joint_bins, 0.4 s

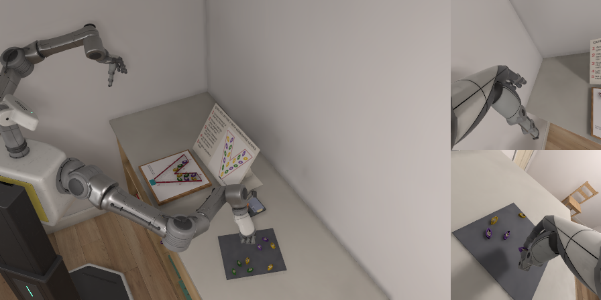R joints -24 76 4 92 57 -91 134, 275 -799 68, 11 11 -99, -73 -67 -16, 1, tips 18 38 122, 19 63 124, 7 47 74, -11 45 66. L joints 109 34 -70 72 -103 87 -119, 672 -53 492, 0 0 -100, -100 0 0, 104, tips 9 10 133, 25 -112 135, 6 -113 135, -11 -113 131. Torso joints 773. Base. Camera -747 -995 1547, 70 20 -68, 29 -96 1

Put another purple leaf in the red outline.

125 139 107 184 97 144 101 0 128 128 128 128 128 128 128 128 128 128 128 128 128 128 128 128 128 128 128 255 128 128 128 128 128 128 128 128 128 128 128 128 128 128 128 128
